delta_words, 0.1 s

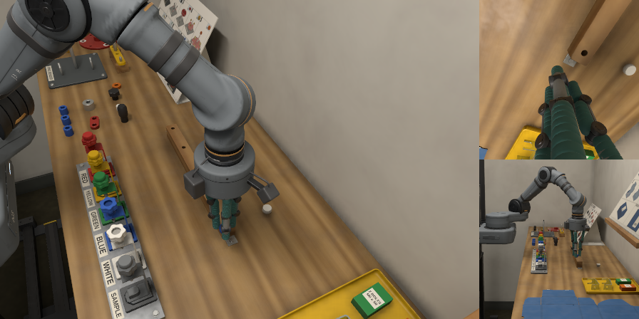R -6 582 419, 1 100 0, -14 0 99, 21. Base. Camera 672, 3 69 73, 100 -4 0

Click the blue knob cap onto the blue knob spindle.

R left 42 up 34 away 3 tipleft 1 close 21 B500500500
